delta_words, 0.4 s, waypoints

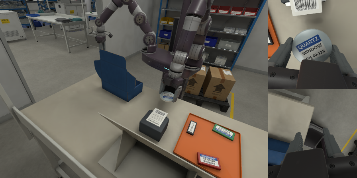R -259 391 1164, 0 100 0, 11 0 99, 48. L 214 456 616, -11 99 -10, -63 1 77, 86. Base. Camera 592, 2 56 83, 100 -4 0

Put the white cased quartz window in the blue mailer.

R right 0 tipaway 0 L left 78 up 9 away 74 cw 26 close 6 B500500500
